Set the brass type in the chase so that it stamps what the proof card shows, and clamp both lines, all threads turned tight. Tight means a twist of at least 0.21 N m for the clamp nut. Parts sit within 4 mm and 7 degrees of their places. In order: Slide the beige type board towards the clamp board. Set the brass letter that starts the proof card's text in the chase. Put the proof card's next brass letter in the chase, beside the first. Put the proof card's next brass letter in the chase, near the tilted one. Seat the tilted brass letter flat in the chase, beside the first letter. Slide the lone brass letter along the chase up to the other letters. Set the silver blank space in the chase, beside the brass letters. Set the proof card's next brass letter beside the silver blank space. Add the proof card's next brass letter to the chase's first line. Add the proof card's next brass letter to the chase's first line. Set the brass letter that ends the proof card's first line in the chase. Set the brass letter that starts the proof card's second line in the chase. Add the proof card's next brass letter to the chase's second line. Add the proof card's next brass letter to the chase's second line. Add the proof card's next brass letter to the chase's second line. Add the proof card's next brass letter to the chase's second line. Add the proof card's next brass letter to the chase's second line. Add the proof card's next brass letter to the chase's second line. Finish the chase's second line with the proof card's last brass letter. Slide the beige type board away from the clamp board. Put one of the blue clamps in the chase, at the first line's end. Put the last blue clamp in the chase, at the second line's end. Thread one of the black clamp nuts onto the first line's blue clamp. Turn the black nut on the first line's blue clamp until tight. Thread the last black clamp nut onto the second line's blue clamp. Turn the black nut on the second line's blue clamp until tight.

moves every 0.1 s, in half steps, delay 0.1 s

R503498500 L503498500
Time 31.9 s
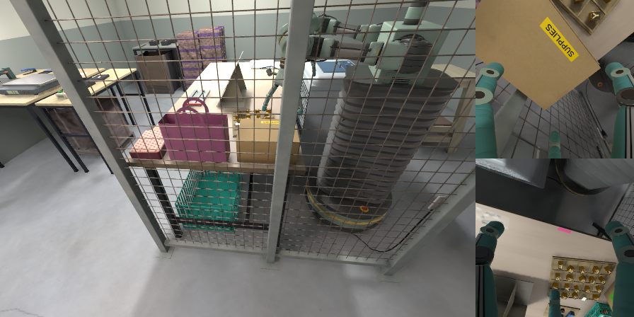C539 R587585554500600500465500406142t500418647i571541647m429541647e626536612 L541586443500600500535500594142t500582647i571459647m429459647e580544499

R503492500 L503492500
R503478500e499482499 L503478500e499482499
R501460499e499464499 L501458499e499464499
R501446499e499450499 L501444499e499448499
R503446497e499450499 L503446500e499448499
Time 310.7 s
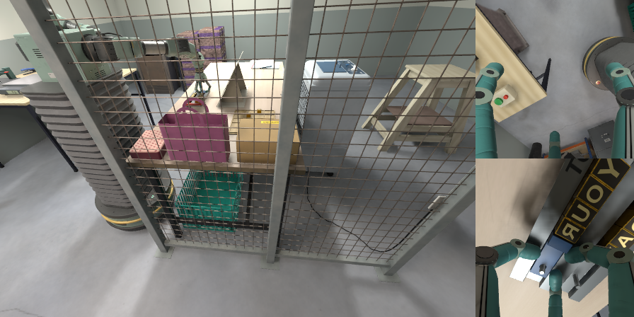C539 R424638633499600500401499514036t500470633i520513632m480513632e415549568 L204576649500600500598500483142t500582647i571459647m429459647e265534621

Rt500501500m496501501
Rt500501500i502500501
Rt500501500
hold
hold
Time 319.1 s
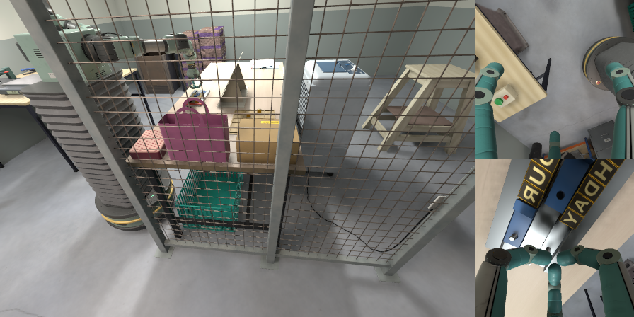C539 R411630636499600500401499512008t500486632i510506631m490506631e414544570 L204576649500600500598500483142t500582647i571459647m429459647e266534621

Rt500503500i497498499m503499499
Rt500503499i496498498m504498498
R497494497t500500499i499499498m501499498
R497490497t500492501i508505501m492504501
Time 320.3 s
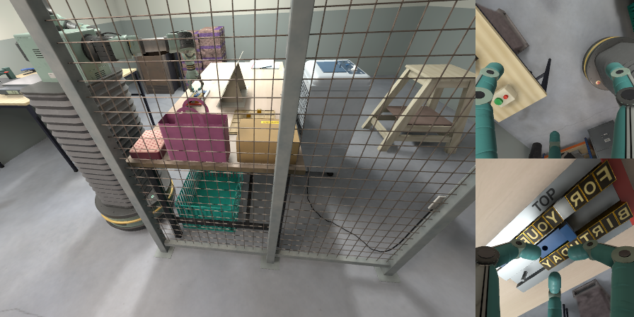C539 R415628610500600500405500469039t500472633i524514633m476514633e427540546 L204575649500600500598500483142t500582647i571459647m429459647e265534621

R501500462
R498498484500492500500
hold
hold
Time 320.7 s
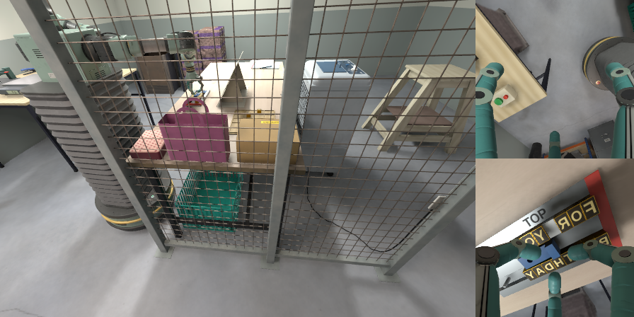C539 R415628605500600500408500461039t500472633i524514633m476514633e429540542 L204576649500600499598500483142t500582647i571459647m429459647e265534621

hold
R497506497
R497516497
R497524497
R499524499
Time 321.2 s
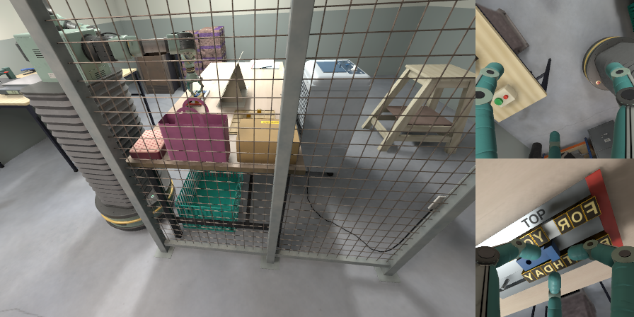C539 R415630605500600500408500461039t500472633i524514633m476514633e428541542 L204576649500600500598500483142t500582647i571459647m429459647e265534621

R499520499
R499514499
R499508499
R499502499500500500500
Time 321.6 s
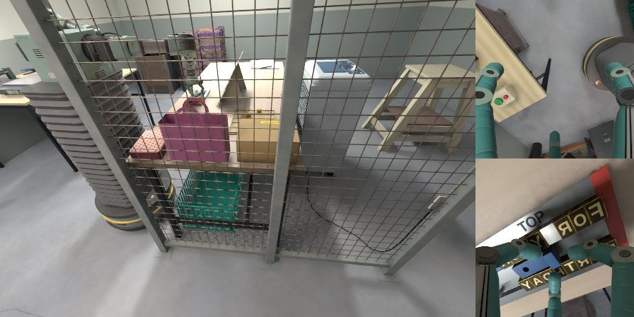C539 R415634605500600500408500461039t500472633i524514633m476514633e428542543 L204576649500600500598500483142t500582647i571459647m429459647e265534621

hold
hold
hold
Rt500510500i493496500m507496500
Rt500514500i489494500m510494500
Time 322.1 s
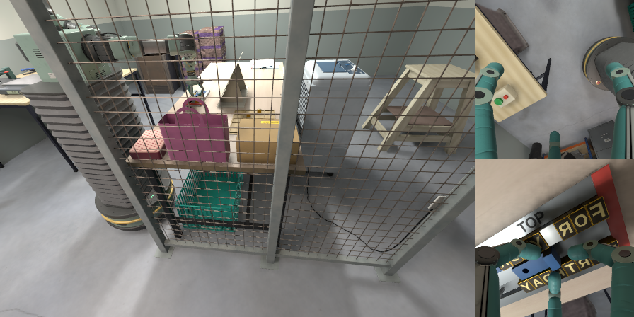C539 R415634605500600500408500461039t500472633i524514633m476514633e428542543 L204576649500600500598500483142t500582647i571459647m429459647e265534621

Rt500512499i489494500m511494500
Rt500498498i500500498m501499498
Rt500498496i501500497m503496495
Rt500500496i500500497m504495494
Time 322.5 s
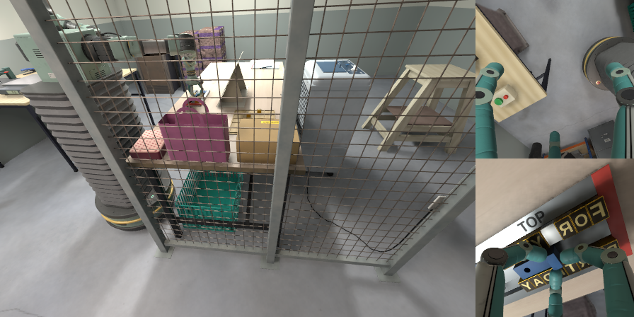C539 R415634605500600500408500461025t500478633i516509631m481512633e428542543 L204576649500600500598500483142t500582647i571459647m429459647e265534621

Rt500501499i500500499m501498498
Rt500502501i500500501m501499501
Rt500502500
Rt500502500
Ri499500500m501499500
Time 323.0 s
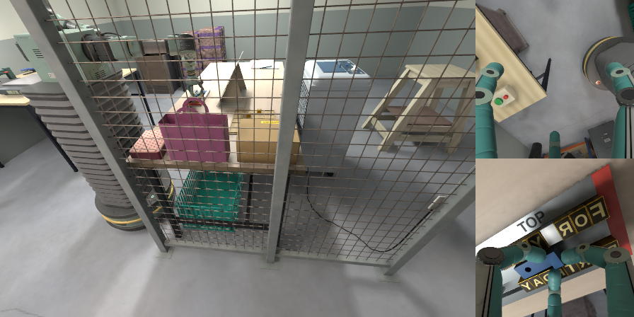C539 R415634605500600500408500461023t500479632i516509631m483510632e428542543 L204576649500600500598500483142t500582647i571459647m429459647e265534621

hold
Rt500502500i499499500
R499498501m502499500
R499498504
R500498511i499500500m502498500
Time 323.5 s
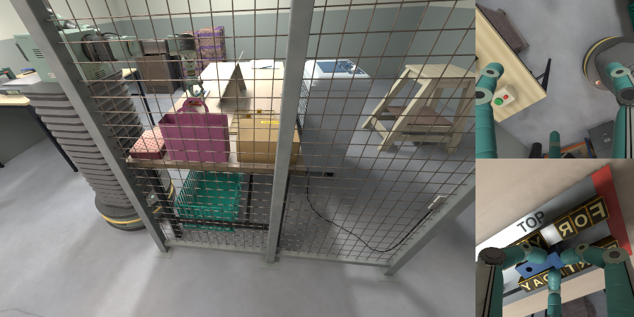C539 R415634605500600500408500461021t500481632i515508631m483509632e428542544 L204576649500600500598500483142t500582647i571459647m429459647e265534621

R502496518t500501500m502499499
R502496527i498499500
R502496533m502500499
R502498535t500501500
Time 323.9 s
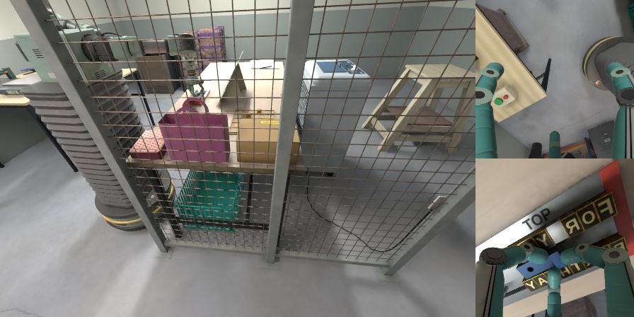C539 R416634608500600500408500461019t500482632i515509632m485508631e427543546 L204576649500600500598500483142t500582647i571459647m429459647e265534621

R503498540e482498547
R503498540i498499499e482502544
R503496542t500502499i497498498m503499499e481504546
R503498540e481510543
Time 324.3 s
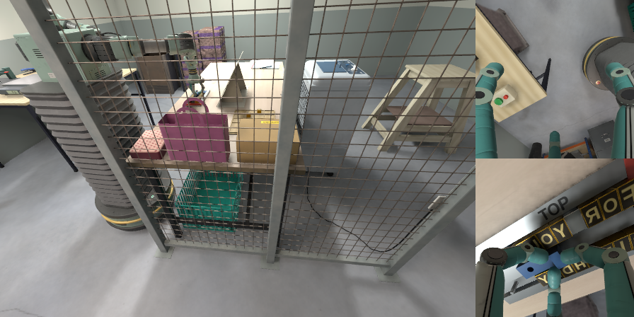C539 R417634615500600500408500461018t500482632i515509632m485508631e424543553 L204576649500600500598500483142t500582647i571459647m429459647e265534621

R503496540e479508544
R503496537e479506541
R503496534
R502496530
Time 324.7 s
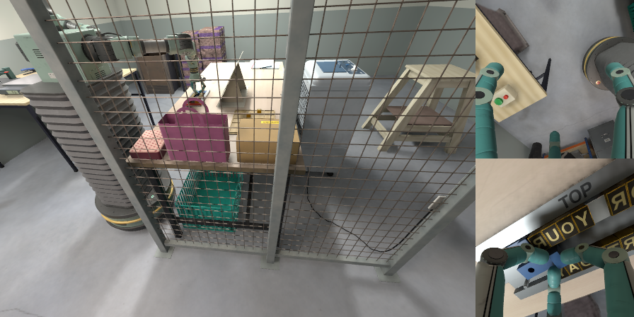C539 R417634622500600500408500461017t500483632i515508631m486507631e421544559 L204576649500600500598500483142t500582647i571459647m429459647e265534621

R500496523
R500498517m502501500
R500498511
hold
